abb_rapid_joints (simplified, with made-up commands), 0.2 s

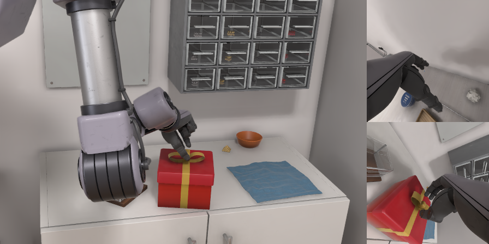R joints -24 11 112 -21 -42 3, 381 -391 131, 19 -48 -86, 98 13 14, 37, tips 15 21 124, 23 73 125, 5 73 125, -11 41 61, -27 38 55. L joints -11 -2 111 -35 -82 71, 370 352 144, 9 -4 -100, -33 -94 0, 96, tips 15 12 123, 26 -105 124, 5 -106 125, -16 -106 122, -40 -102 103. Torso joints 600. Base. Camera -756 -413 666, 93 2 -37, 5 -100 5
T_ROB_R: MoveAbsJ [-23.8,11.0,111.9,-21.5,-42.3,2.7], v10, fine, tool0;
T_ROB_R: g_MoveTo 37.3;
T_ROB_R: Set_thumb [14.6,20.6,124.3];
T_ROB_R: Set_index [22.8,73.1,125.3];
T_ROB_R: Set_middle [5.0,72.7,125.3];
T_ROB_R: Set_ring [-11.5,41.0,60.8];
T_ROB_R: Set_little [-27.3,38.2,55.1];
T_ROB_L: MoveAbsJ [-11.4,-2.3,111.3,-35.1,-82.3,71.2], v10, fine, tool0;
T_ROB_L: g_MoveTo 96.0;
T_ROB_L: Set_thumb [15.0,12.0,123.1];
T_ROB_L: Set_index [25.9,-105.4,124.4];
T_ROB_L: Set_middle [5.0,-106.2,125.3];
T_ROB_L: Set_ring [-16.1,-106.4,121.7];
T_ROB_L: Set_little [-39.7,-102.0,103.2];
Set_torso [600.5];
Set_base [0.0,0.0,0.0];

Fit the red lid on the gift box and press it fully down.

T_ROB_R: MoveAbsJ [-26.0,13.0,120.2,-18.9,-48.6,1.4], v200, fine, tool0;
T_ROB_R: g_MoveTo 49.7;
T_ROB_R: Set_thumb [14.9,13.9,124.0];
T_ROB_R: Set_index [23.5,79.3,125.0];
T_ROB_R: Set_middle [5.0,79.0,125.1];
T_ROB_R: Set_ring [-11.5,40.0,65.8];
T_ROB_R: Set_little [-27.3,37.2,59.1];
